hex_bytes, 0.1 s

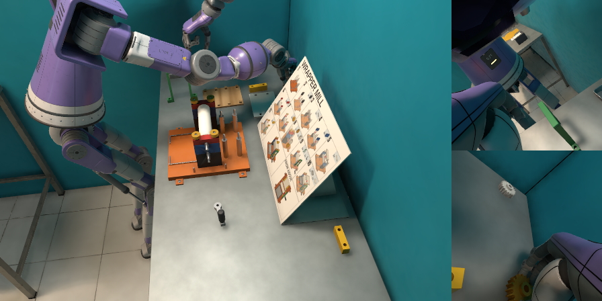R 189 860 1203, 23 97 -11, 42 0 91, 30, tips 14 23 125, 26 68 126, 6 67 125, -10 40 58. L -145 645 1140, 0 100 0, 100 0 9, 26, tips 15 -18 124, 15 -75 125, 6 -43 74, -10 -40 66. Base. Camera 878, -5 71 70, 100 7 0

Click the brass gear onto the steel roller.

7E978E77B7FC84283DD78800800800800800800800800800800800800800800800800800800B7F800800800800800800800800800800800800800800800
